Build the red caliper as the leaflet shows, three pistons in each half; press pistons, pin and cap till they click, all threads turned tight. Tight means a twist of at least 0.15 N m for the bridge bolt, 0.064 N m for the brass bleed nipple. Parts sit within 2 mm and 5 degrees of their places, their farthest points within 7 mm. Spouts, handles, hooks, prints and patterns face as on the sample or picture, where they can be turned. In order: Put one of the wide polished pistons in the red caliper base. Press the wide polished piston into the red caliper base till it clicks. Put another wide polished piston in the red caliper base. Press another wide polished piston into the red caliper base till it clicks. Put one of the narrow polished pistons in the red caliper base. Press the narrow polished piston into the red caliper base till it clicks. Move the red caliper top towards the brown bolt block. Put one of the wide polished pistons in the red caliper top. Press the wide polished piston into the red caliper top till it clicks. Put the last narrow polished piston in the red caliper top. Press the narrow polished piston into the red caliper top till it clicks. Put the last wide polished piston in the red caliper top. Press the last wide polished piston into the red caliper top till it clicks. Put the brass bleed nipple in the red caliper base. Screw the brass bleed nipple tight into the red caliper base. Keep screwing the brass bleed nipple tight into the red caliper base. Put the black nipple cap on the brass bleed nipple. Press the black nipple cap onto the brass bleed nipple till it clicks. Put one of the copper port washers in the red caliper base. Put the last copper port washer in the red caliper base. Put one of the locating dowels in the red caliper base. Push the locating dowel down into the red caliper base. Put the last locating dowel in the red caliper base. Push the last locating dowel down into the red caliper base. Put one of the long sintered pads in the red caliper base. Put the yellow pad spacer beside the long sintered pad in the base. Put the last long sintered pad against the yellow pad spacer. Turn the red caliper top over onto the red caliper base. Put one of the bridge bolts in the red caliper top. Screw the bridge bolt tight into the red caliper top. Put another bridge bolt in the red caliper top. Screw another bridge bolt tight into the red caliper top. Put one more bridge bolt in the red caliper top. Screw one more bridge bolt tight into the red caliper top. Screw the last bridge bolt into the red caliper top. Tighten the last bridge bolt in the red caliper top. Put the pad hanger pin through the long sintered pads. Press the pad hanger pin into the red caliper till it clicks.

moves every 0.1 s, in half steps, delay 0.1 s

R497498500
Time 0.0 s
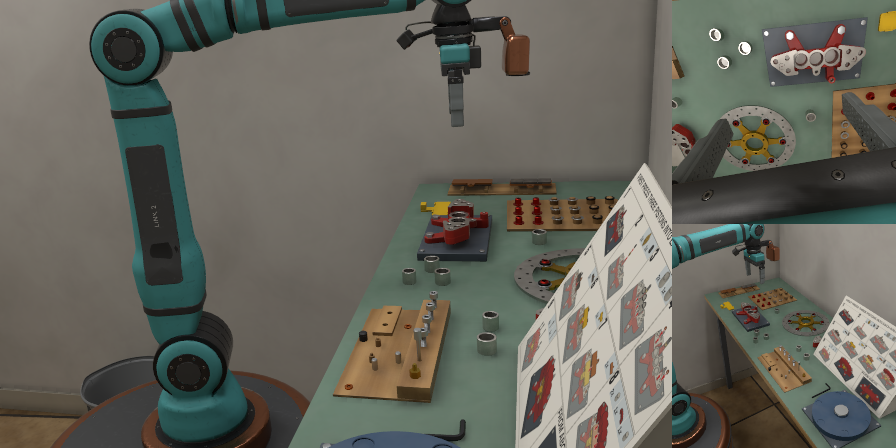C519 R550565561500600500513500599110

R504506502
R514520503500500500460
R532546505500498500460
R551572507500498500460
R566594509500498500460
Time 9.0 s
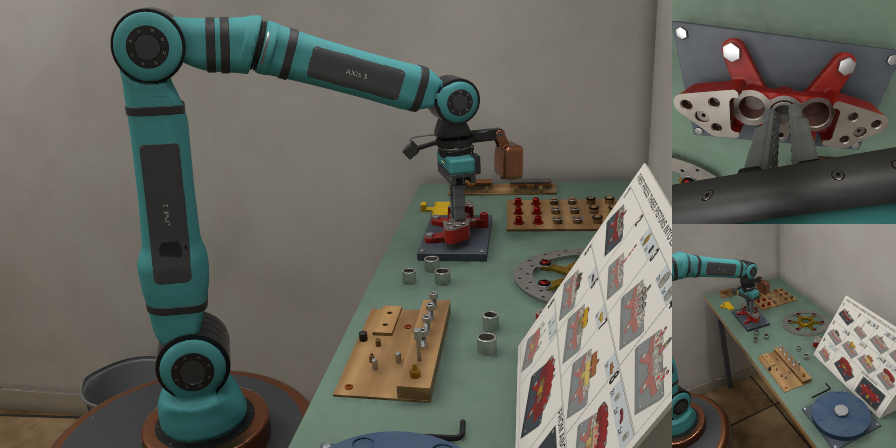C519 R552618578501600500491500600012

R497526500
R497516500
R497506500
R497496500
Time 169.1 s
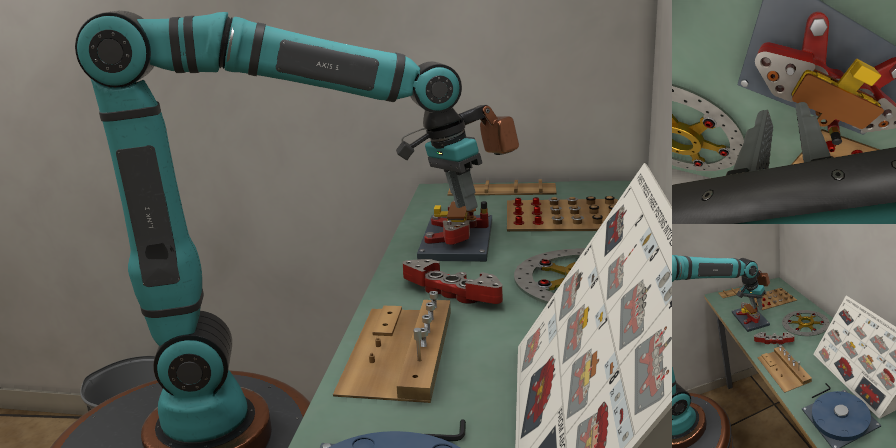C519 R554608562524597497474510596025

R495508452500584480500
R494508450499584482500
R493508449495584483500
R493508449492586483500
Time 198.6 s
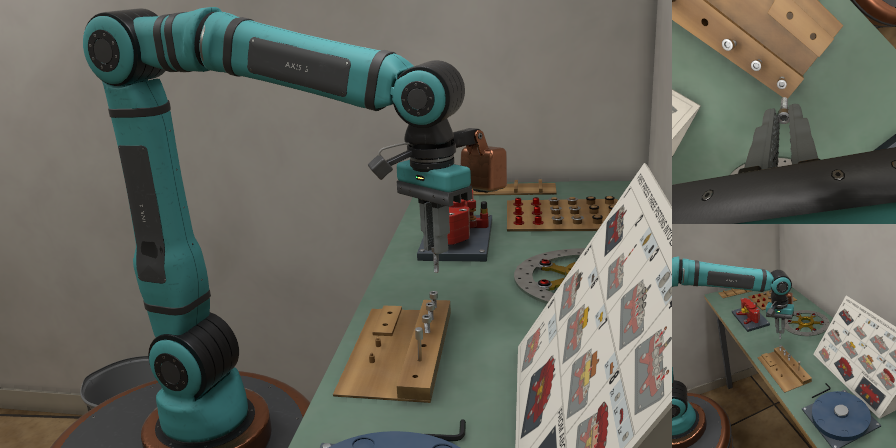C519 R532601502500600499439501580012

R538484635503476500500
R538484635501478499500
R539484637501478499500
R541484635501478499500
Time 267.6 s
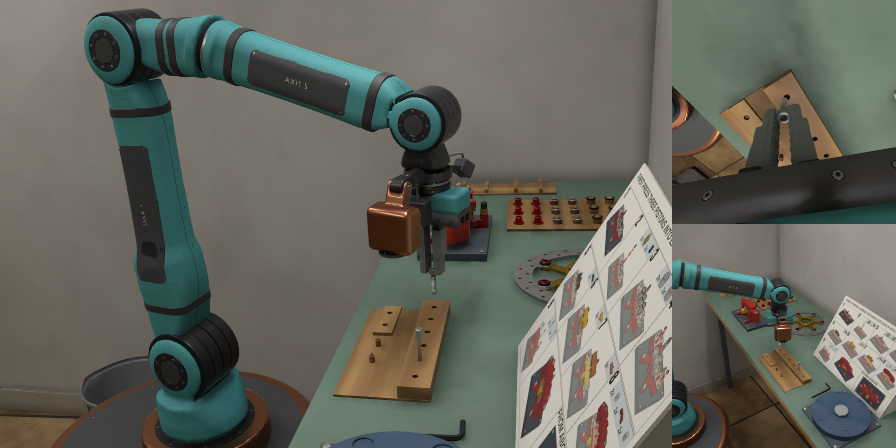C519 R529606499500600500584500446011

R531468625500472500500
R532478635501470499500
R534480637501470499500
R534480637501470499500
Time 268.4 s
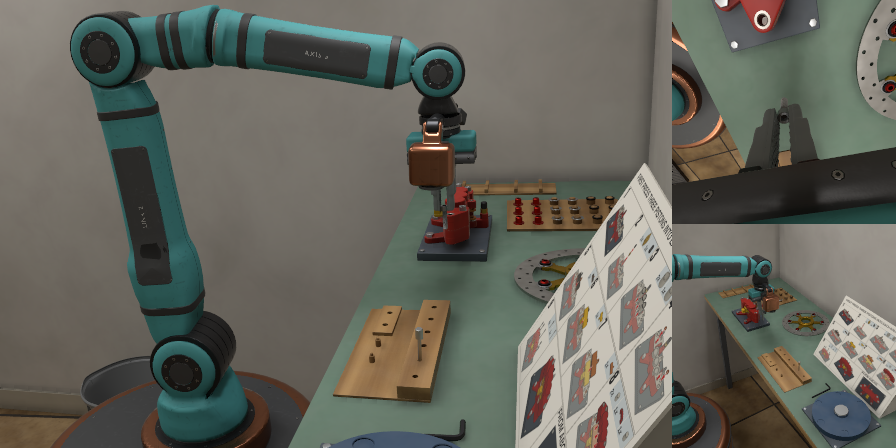C519 R541598543500600499597500477011

R525490601501478499500
R517500570501484499500
R508504537
hold
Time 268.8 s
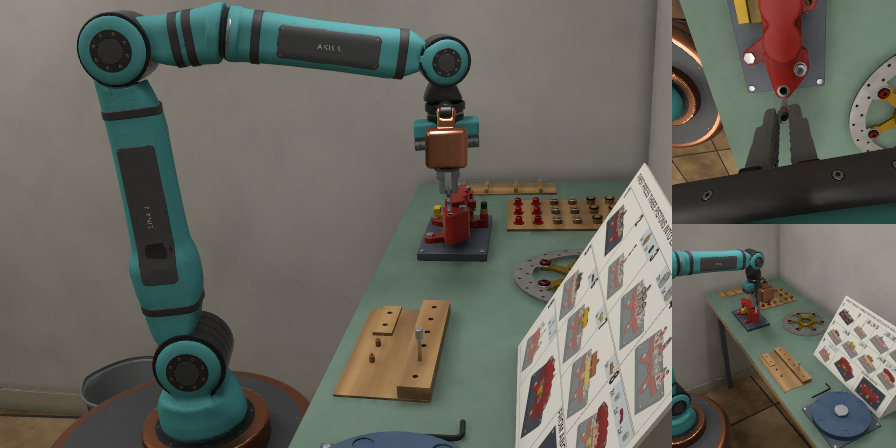C519 R545597557500600499599500488011

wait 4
R499498499
hold
hold
R499502499501500501500
R497508497
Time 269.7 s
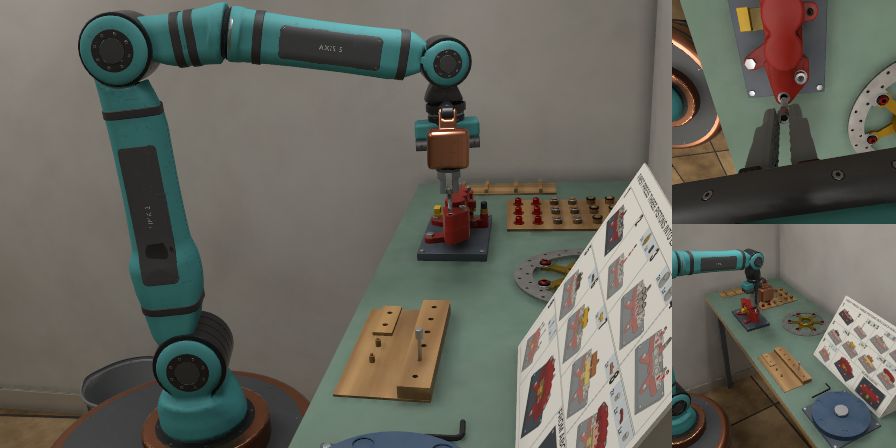C519 R545598558500600500599500488011

R499516499
R499522499
R497530500
R497534500
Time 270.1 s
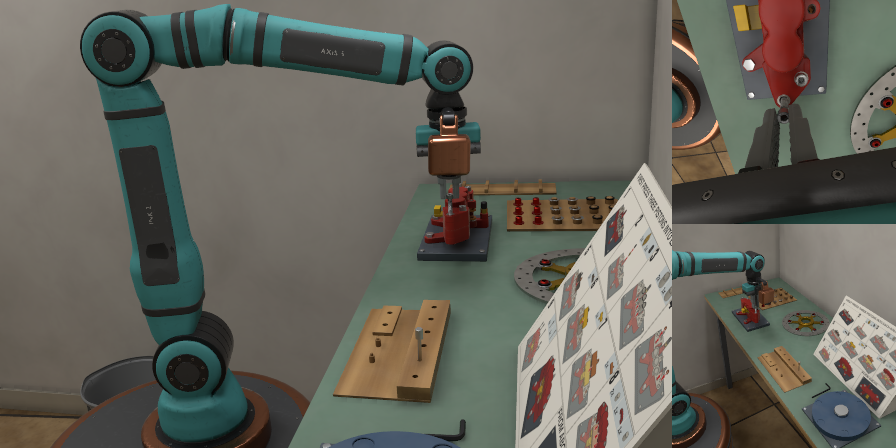C519 R545602557499600500599501488011

R497534500
R497530500
R499520499
hold
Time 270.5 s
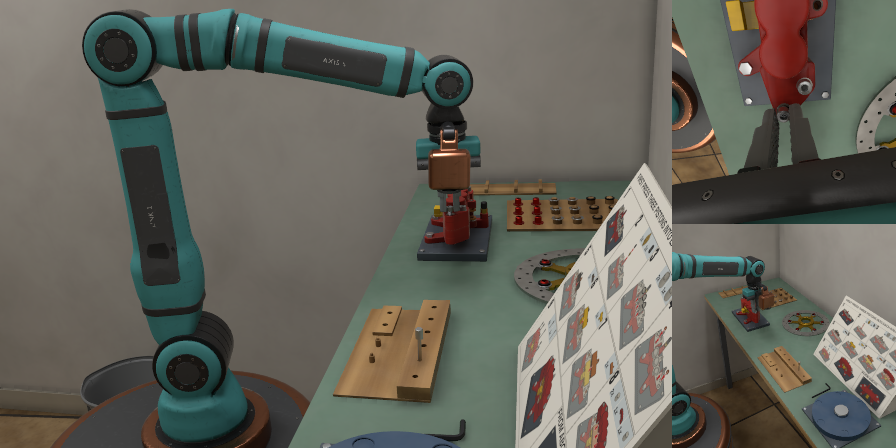C519 R545607557500600500599500488011

hold
hold
R499504499500508500500
R497504497500544500500
R497504497499578501500
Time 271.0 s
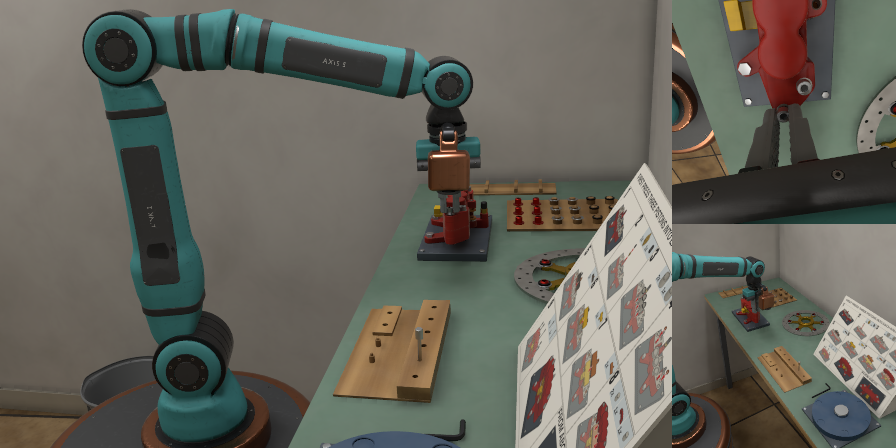C519 R545607557500600501598500482011

R499504499499572501500
R499504499499542501510
R499504499500514500503
R500500500
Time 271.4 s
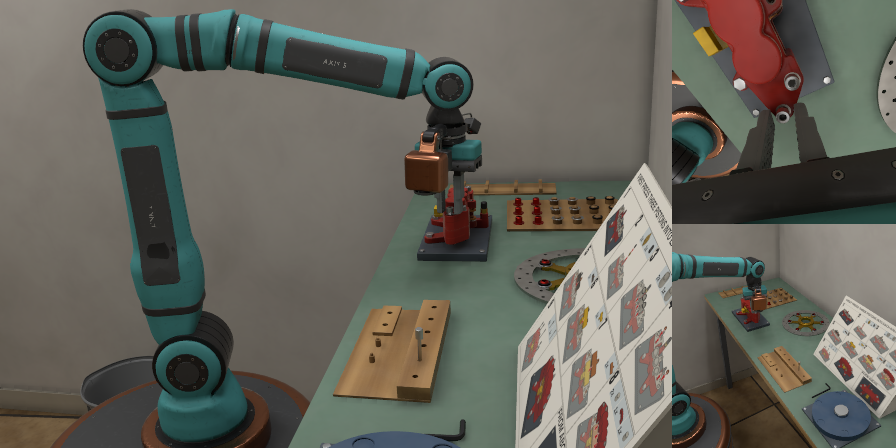C519 R545608557499600500588501452015

R503496509
R507498516499500499500
R505498517
R498498510
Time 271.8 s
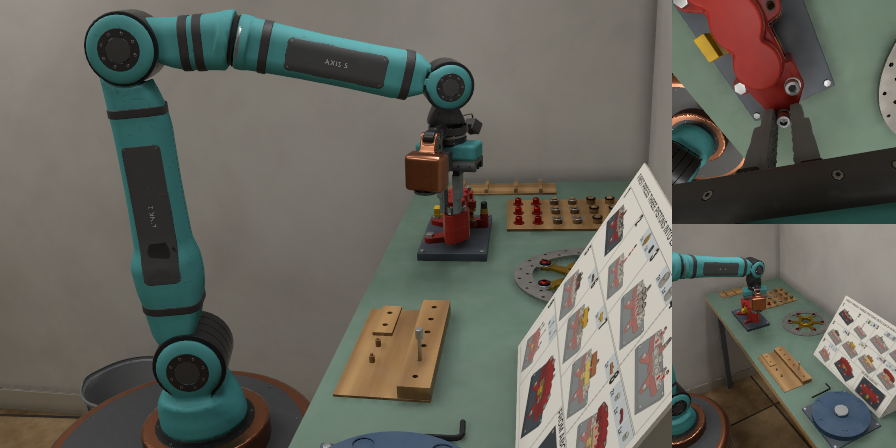C519 R546608559500600500588500452014

R485496490
R475496474
R484498471
R498498480
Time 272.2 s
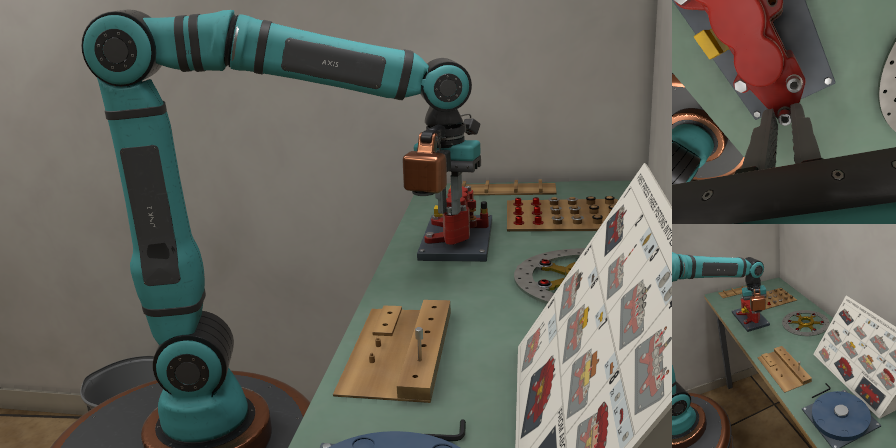C519 R544607556500600500588500452015

R514498503
R525498520
R516498526
R504498518
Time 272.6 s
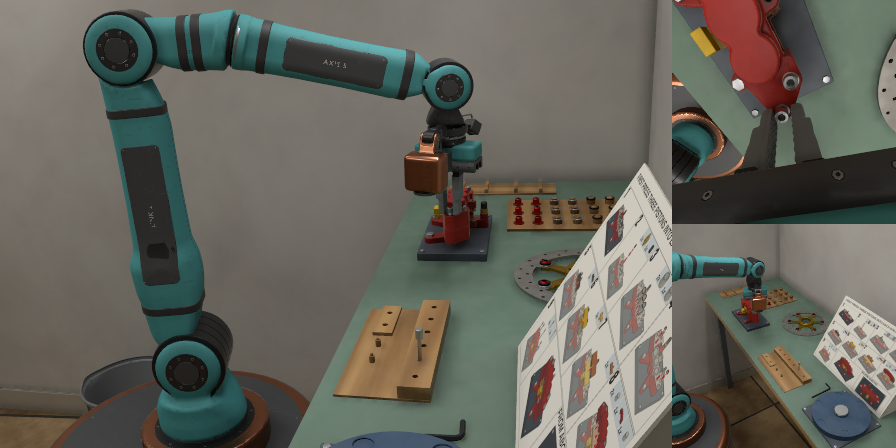C519 R546607558499600500588501452016

R485498495
R474498478
R482496473
R498498480
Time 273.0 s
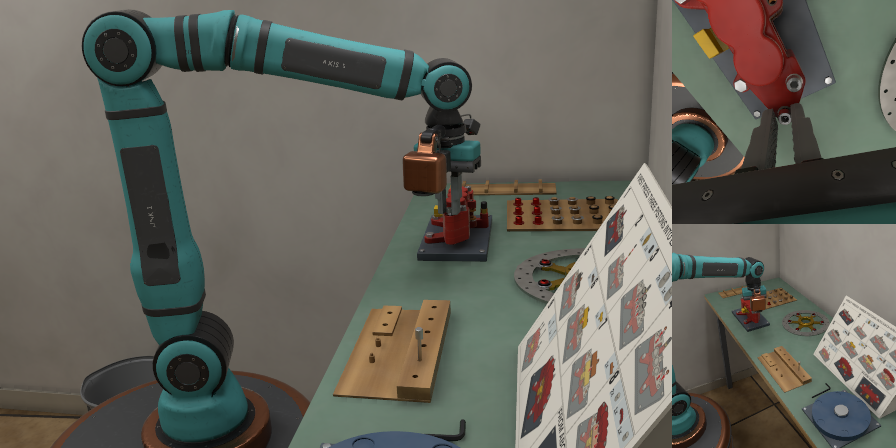C519 R544608556500600500588500452015

R514498503
R526498522
R518498527
R502498520
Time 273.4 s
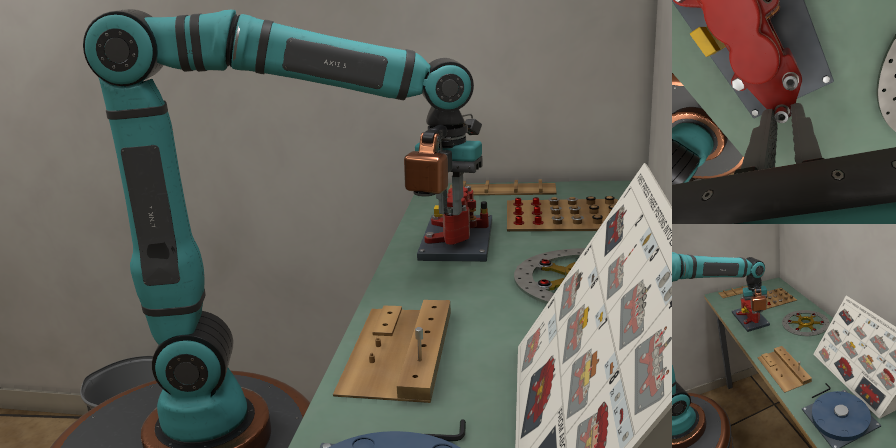C519 R546607558499600500588501452016

R485498495
R474498478
R482496473
R498496480
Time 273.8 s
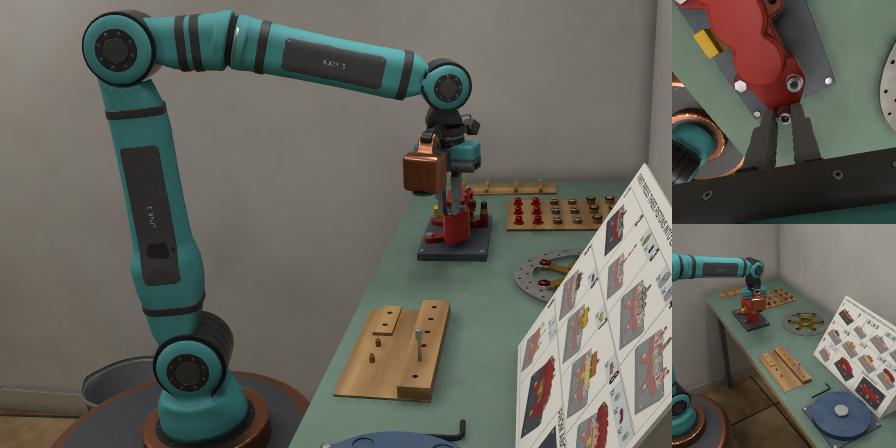C519 R544608556500600500588500452015

R517498503
R526498522
R518498527
R502498520
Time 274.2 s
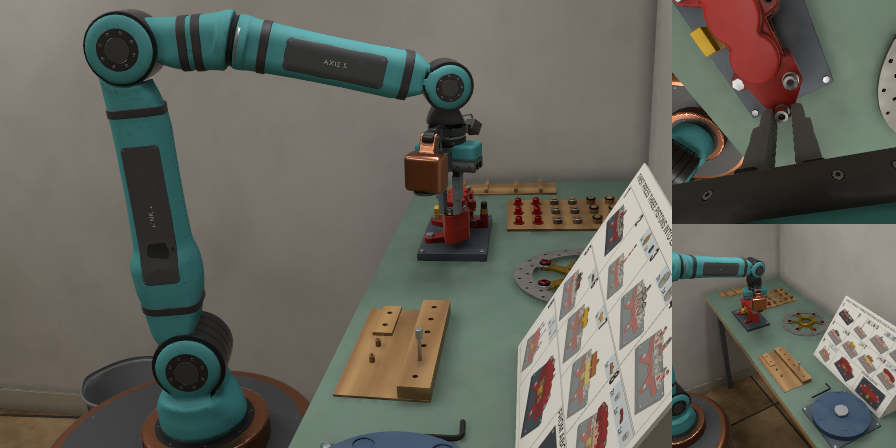C519 R546607558499600500588501452016

R485498495
R474498478
R482498473
R498498480
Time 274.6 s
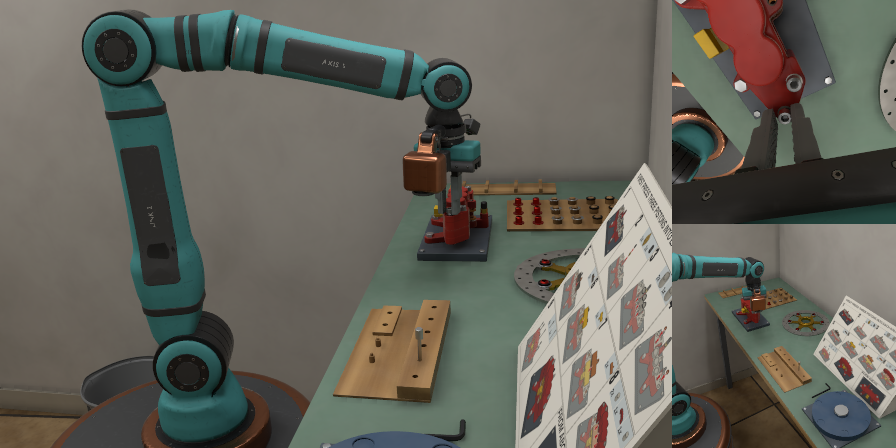C519 R544608556500600500588500452015

R516498502
R525498520
R518498527
R504498521
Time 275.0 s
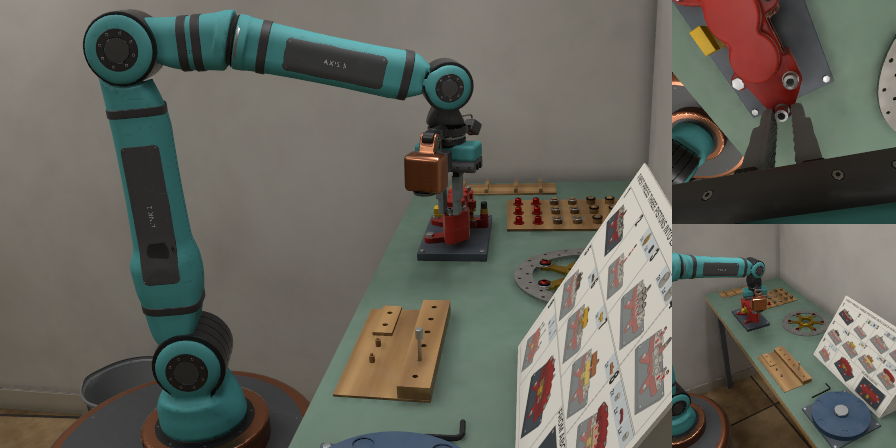C519 R546608558499600500588501452016

R486498497
R474498478
R479496473
R492496480
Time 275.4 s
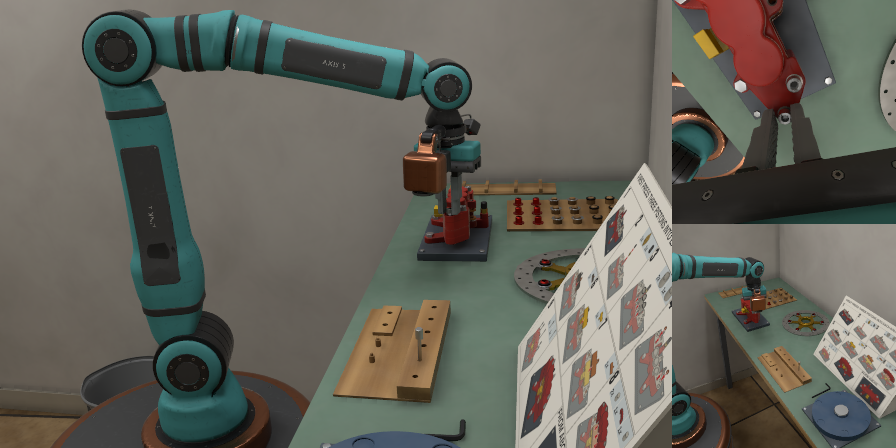C519 R544608556500600500588500452015

hold
hold
hold
hold
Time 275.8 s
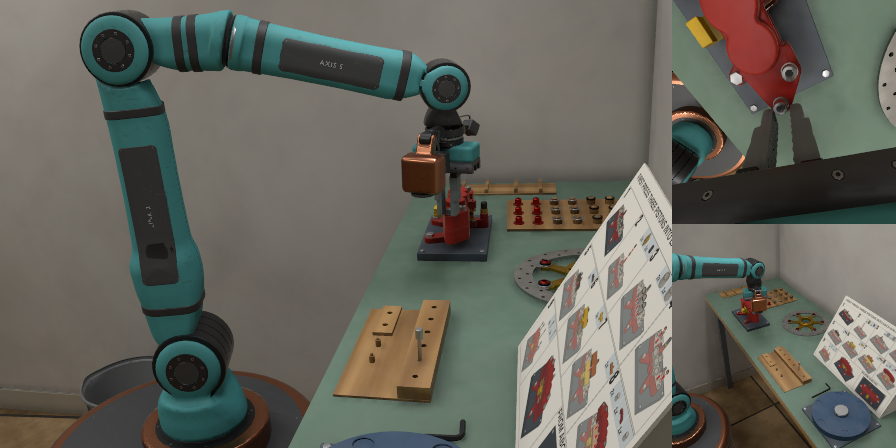C519 R544607555500600500588500452014

R501498499
R506498500
R514498512
R523498525
R518498527
R504498518
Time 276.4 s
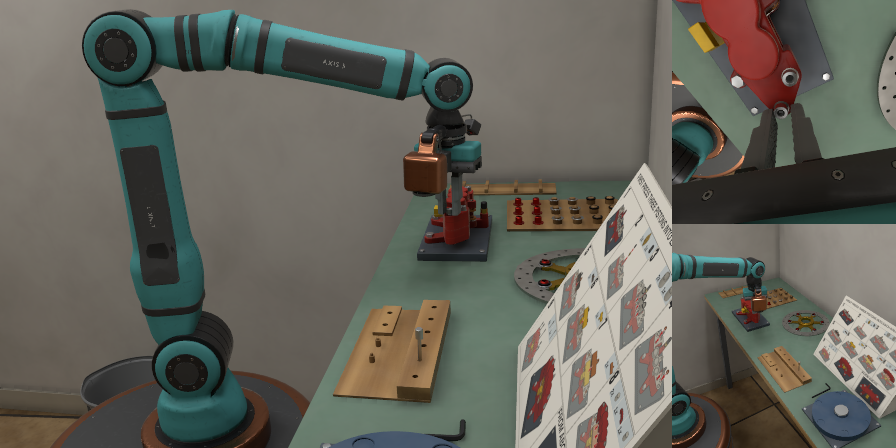C519 R545607558499600500588501452016

R485498495
R474498478
R482498473
R498498480
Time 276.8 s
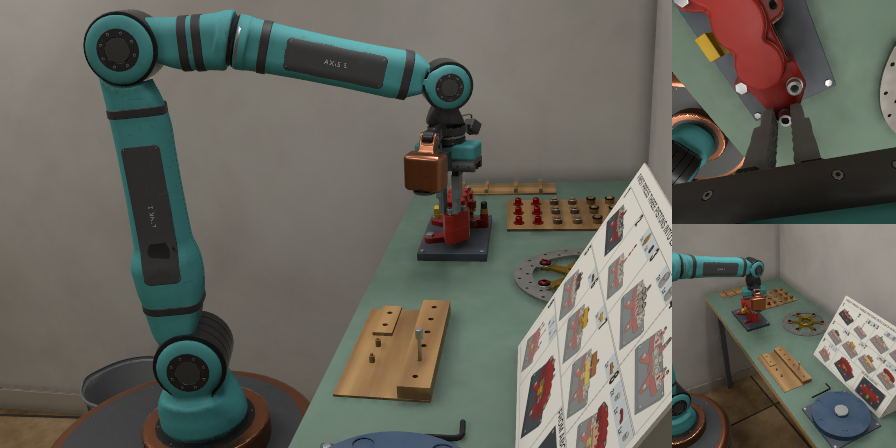C519 R544608557500600500588500452015

R514498503
R526498522
R518498527
R504498518
